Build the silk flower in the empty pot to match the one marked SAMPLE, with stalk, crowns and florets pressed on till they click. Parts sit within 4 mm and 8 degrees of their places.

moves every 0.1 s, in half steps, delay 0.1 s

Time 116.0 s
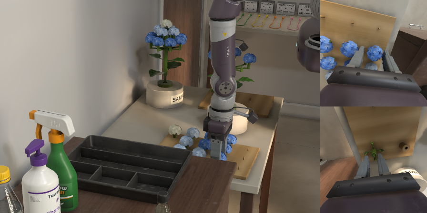C522 R560665736500600500469500405026e584543722 L544677586500600500465500406054e548550587

hold
hold
hold
L502498500500500500460
L502498500500500500460
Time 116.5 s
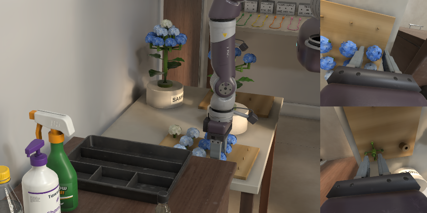C522 R560665736500600500469500405026e584543722 L544677586500600500465500406054e548550586

L502498500500500500460
hold
hold
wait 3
L502488498
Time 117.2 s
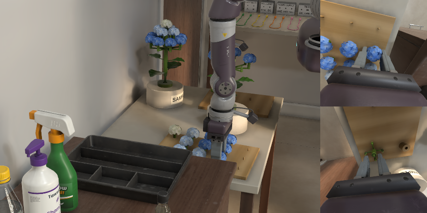C522 R560665736500600500469500405026e584543722 L544677586500600500465500406039e548550586

L502468498
Re502502500 L500450500e504454502
L502442500
L502444504
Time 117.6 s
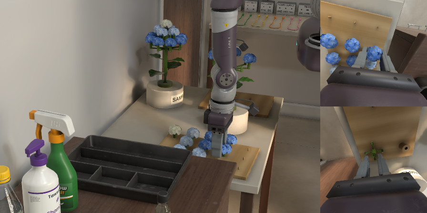C522 R560665736500600500469500405026e584543722 L544669586500600500465500406039e549544586

L505450515
L507450531
L509442549500498500500
L513434568
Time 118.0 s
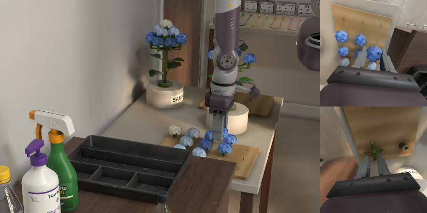C522 R560665736500600500469500405026e584543722 L545657590500600500465500406039e553533590

L518426582500498500500
L519424590500498498500
L519424594500496498500
L519424596
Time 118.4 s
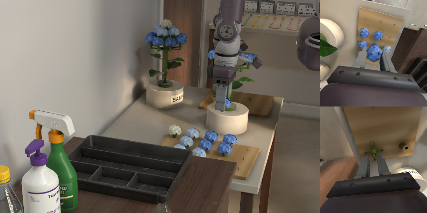C522 R560665736500600500469500405026e584543722 L548641609499600499467499406039e561518604

L521424596502498498500
L519424596502498498500
L519428594502496498500
L517434590
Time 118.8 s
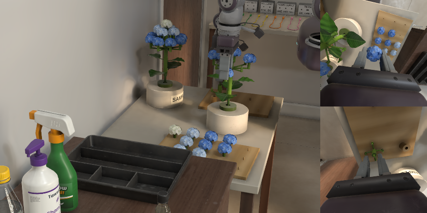C522 R560665736500600500469500405026e584543722 L551625629499600499469499405039e576505615

L516444580
L514458564
L510474545502498498500
L505494527
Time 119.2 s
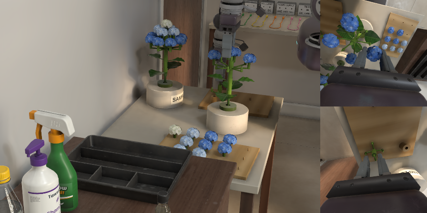C522 R560665736500600500469500405026e584543722 L554614645499600499470499405039e585500620

L503510512
L502514500
hold
hold
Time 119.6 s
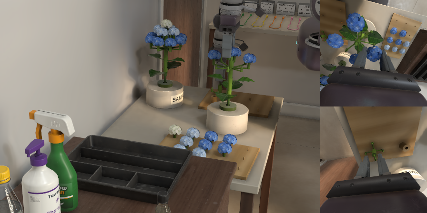C522 R560665736500600500469500405026e584543722 L554616648500600500471500404039e584501622

hold
hold
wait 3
L502508496504500498500
L502518496506500499500
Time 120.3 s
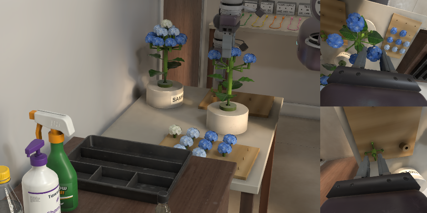C522 R560665736500600500469500405026e584543722 L554616648500600500471500404039e584501622

L502522496
L502520496
L502518498
L502516498
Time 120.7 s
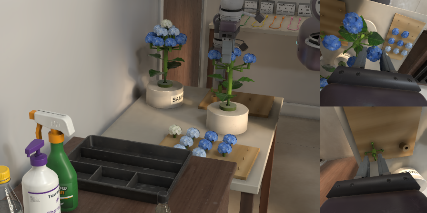C522 R560665736500600500469500405026e584543722 L554620647500600502471502404039e582503623

L502508498
hold
hold
hold
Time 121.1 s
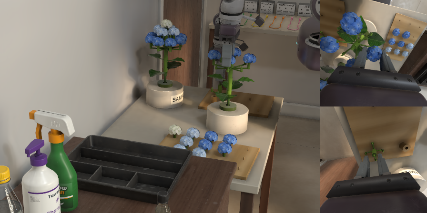C522 R560665736500600500469500405026e584543722 L555623648500600503471503404039e581505624

L500504498
L502510498
L502516498
L500516498
L500516498
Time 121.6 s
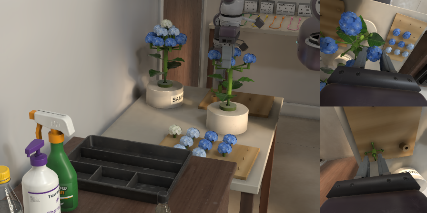C522 R560665736500600500469500405026e584543722 L555624648500600502471502404039e580506625

L500514496
L500506496
L502496498
L500494496
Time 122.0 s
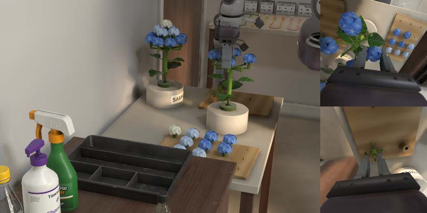C522 R560665736500600500469500405026e584544722 L555624648500600503471503404039e580506625

hold
hold
hold
L502498496500500500500
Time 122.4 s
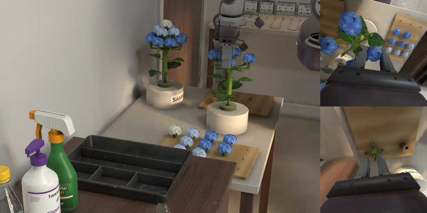C522 R560665736500600500469500405026e584543722 L555624648500600503471503404039e580506625

hold
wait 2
L502498498500500500500
hold
hold
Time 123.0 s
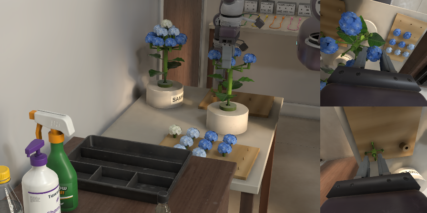C522 R560665736500600500469500405026e584543722 L555624648501600504471504404039e580505625

hold
L500498498500500500515
hold
hold
hold
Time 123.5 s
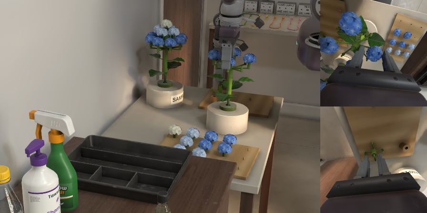C522 R560665736500600500469500405026e584543722 L555624648501600504471504404054e580506625

L502500498
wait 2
L500482496
L500458496498500502500
L500448498
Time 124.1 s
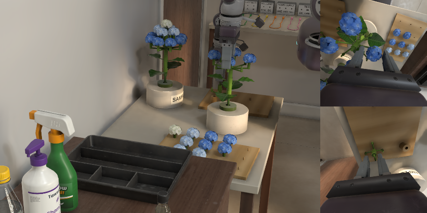C522 R560665736500600500469500405026e584543722 L555623648501600504471504404054e581505624

L502452496
L499462486
L497474474500496498500
L495488449498492498500
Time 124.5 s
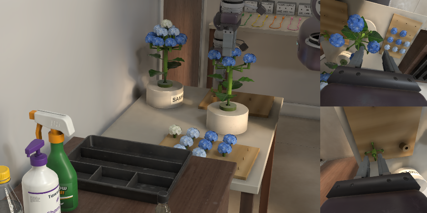C522 R560665736500600500469500405026e584543722 L555613646500600503471502404054e586499619

L494504423496488500500
L491520405496484502500
L490534395496480502500
L492546399496476500500
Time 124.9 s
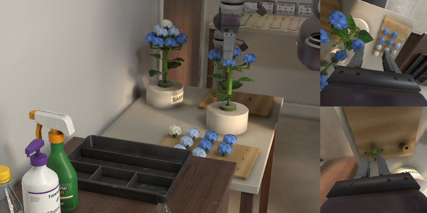C522 R560665736500600500469500405026e584543722 L553613631500600501479501402054e585497612

L493558409498474500500
L494570423498476502500
L495584431498474502500
L496600441498472502500
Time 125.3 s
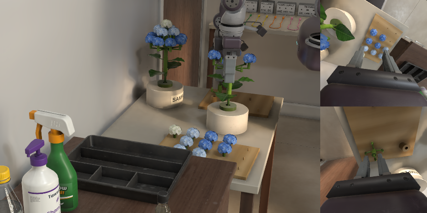C522 R560665736500600500469500405026e584543722 L551626612501600501497501400054e575504605

L497616451498472502500
L499626466498474502500
L502628478500476502500
L505616488500484502500
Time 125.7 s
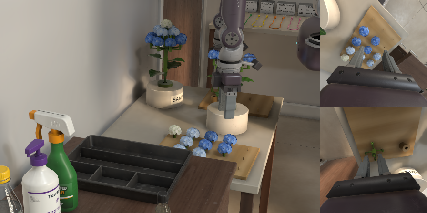C522 R560665736500600500469500405026e584543722 L550651602501600500518500402054e558524601

L504598496500492502500
L504574498
L502550500
L502528500
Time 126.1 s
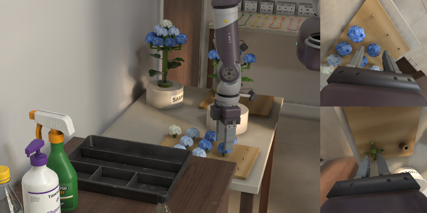C522 R560665736500600500469500405026e584543722 L550673600501600500526500403054e549546601

L502510500
hold
hold
L502500498500500502460
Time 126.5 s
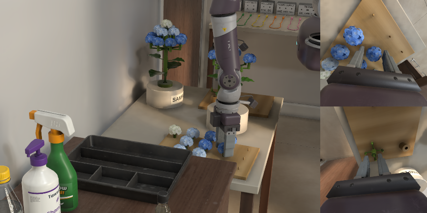C522 R560665736500600500469500405026e584543722 L550677601501600500526500403054e549550601

L502500498500500502460
L502498498500500500460
L500498500500500500490
L500498500500498500490
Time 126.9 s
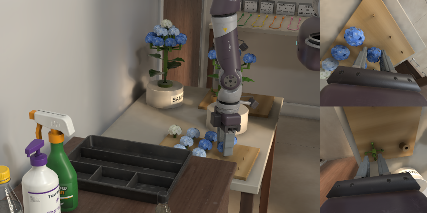C522 R560665736500600500469500405026e584543722 L550677600500600500526500403039e549550601

L502498498500500500490
hold
hold
L502494498
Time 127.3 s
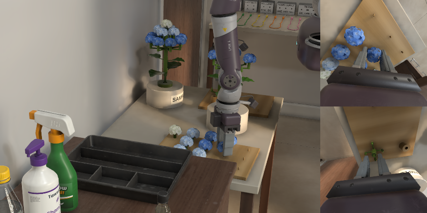C522 R560665736500600500469500405026e584543722 L550677600500600500526500403039e549550601

L502476500
L502452500
L502424500
L504406502500498500500
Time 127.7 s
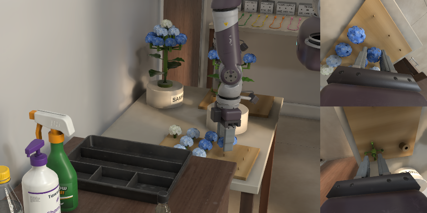C522 R560665736500600500469500405026e584543722 L550671601500600500526500403039e550544601

L509402509500496498500
L516402518500496498500
L527408531500496498500
L538414544500496498500
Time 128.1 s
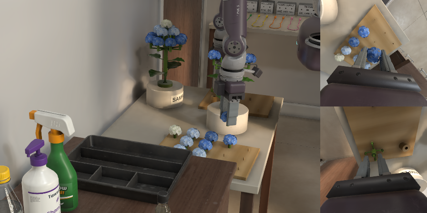C522 R560665736500600500469500405026e584543722 L552650603500600500528500404039e559524602

L548422561500496498500
L553426574500494500500
L548428581500494500500
L536432586500494498500
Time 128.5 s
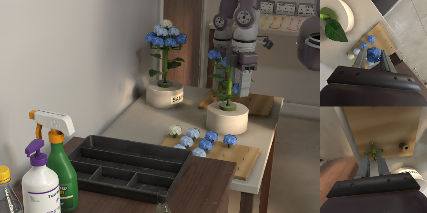C522 R560665736500600500469500405026e584543722 L562633615499600500532500405039e574507611

L523436591
L513438592502496496500
Re502500500 L505446587e530476521
L502458577502496498500
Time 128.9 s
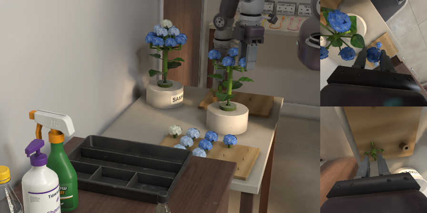C522 R560665736500600500469500405026e584543722 L567618634499600499535499406039e589498617

L500478558
L500496538
L500510518
L499516506
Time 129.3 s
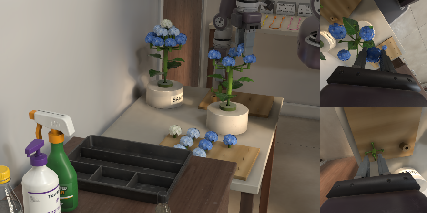C522 R560665736500600500469500405026e584544721 L566613647500600499537499407039e591496622

L500510500
hold
hold
L502510500506500505500
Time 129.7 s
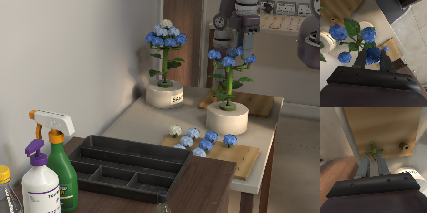C522 R560665736500600500469500405026e584544721 L566616649500600500537500407039e590498623

L500518500511500507500
L500522498
L500522496504500502500
L500520498
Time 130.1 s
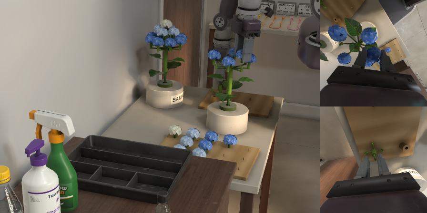C522 R560665736500600500469500405026e584544721 L566619649497600505537505407039e589499624

L502516498
L502510498
hold
hold
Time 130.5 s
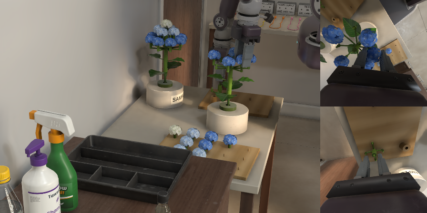C522 R560665736500600500469500405026e584544721 L566623649496600505537506407039e587502626

hold
L502502498
L502508498
L500514498
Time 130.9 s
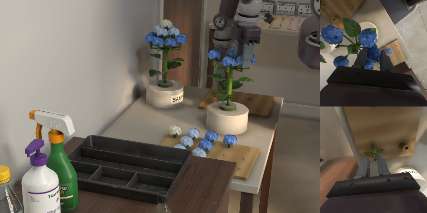C522 R560665736500600500469500405026e584544721 L566624649496600505537506407039e587502626

L500518498
L500518498
L500516498
L500508498
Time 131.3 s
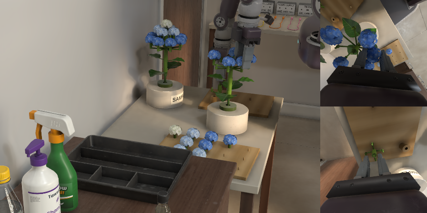C522 R561665736500600500469500405026e584544721 L566624649496600506537507407039e586503627

L500498498
L500496496
hold
hold
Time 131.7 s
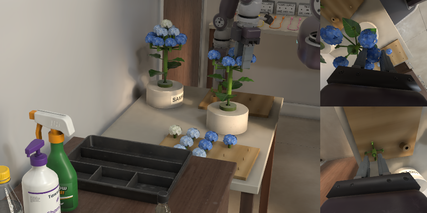C522 R560665736500600500469500405026e584544721 L566624649497600506537507407039e586503627

L502498496
hold
hold
hold
L502498498500500500500
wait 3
L500498496500500500515
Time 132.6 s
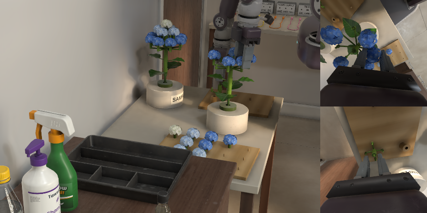C522 R560665736500600500469500405026e584543721 L566624649496600506537507407039e586502627

hold
L502498498
hold
hold
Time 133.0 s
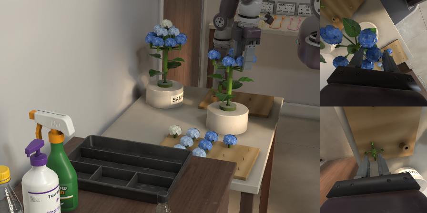C522 R560665736500600500469500405026e584543721 L566624649496600506537507407054e587502626

hold
L500494498
L500474498498500500500
L500454498
L502448498
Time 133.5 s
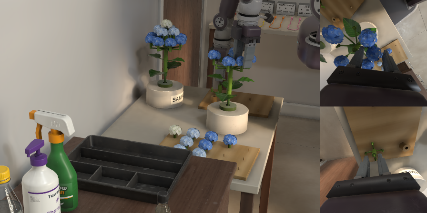C522 R560665736500600500469500405026e584544721 L566622649496600505537506407054e588501625

L501456492
L496470481
L489484465498500498500
L482498440494502495500
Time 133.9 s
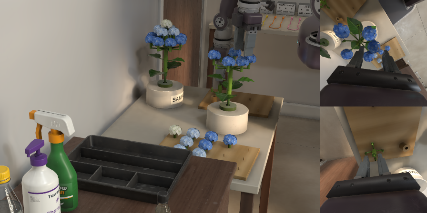C522 R560665736500600500469500405026e584544722 L566613647496600505537506407054e592495619

L478512421492502495500
L476522419494504497500
L479530426494504499500
L482542436496504500500
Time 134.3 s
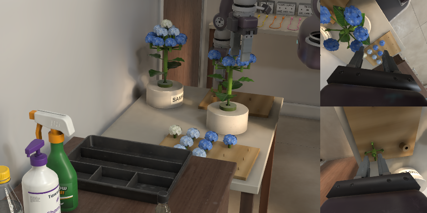C522 R560665736500600500469500405026e584544722 L561615633500600502535502406054e588495614

L485558448498504500500
L488580455498504502500
L490596461498506502500
L493604469498506502500
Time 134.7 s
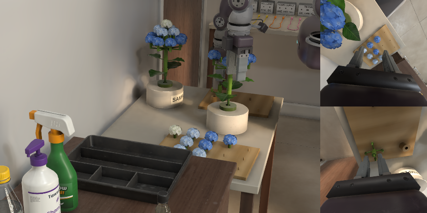C522 R560665736500600500469500405026e584544721 L558628621501600501532500405054e576504613

L496610478500506502500
L499616486
L501622490500504502500e434622518
L501616494
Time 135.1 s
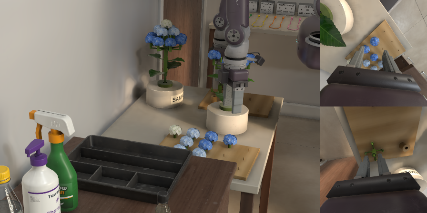C522 R560665736500600500469500405026e584543721 L556652616501600500528500404054e559525615

L502596496
L504570496502502502500
L504548498
L502524500
